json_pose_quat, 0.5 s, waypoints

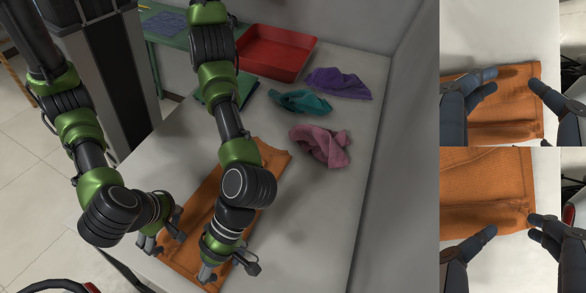R 385 -257 56, 0 0 -100, 4 -100 0, 40, tips 0 -29 145, 12 28 146, -12 28 146. L 535 -226 58, 8 -3 -100, -12 -99 2, 40, tips 0 29 145, 12 -28 147, -12 -28 147. Base. Camera 636 -367 659, -41 51 -76, 78 62 0
{"right": {"position": [0.385, -0.257, 0.056], "rotation": [0.000, 1.000, 0.021, 0.002], "gripper": 0.040, "thumb": [0.000, -0.029, 0.145], "index": [0.012, 0.028, 0.146], "middle": [-0.012, 0.028, 0.146]}, "left": {"position": [0.535, -0.226, 0.058], "rotation": [0.012, 0.997, -0.059, 0.039], "gripper": 0.040, "thumb": [0.000, 0.029, 0.145], "index": [0.012, -0.028, 0.147], "middle": [-0.012, -0.028, 0.147]}, "base": [0.000, 0.000, 0.000]}

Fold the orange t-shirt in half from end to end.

{"right": {"position": [0.377, -0.258, 0.053], "rotation": [-0.001, 0.998, 0.057, 0.001]}, "left": {"position": [0.529, -0.238, 0.052], "rotation": [0.000, 0.998, 0.061, 0.001], "thumb": [0.000, 0.030, 0.145], "index": [0.012, -0.028, 0.146]}}
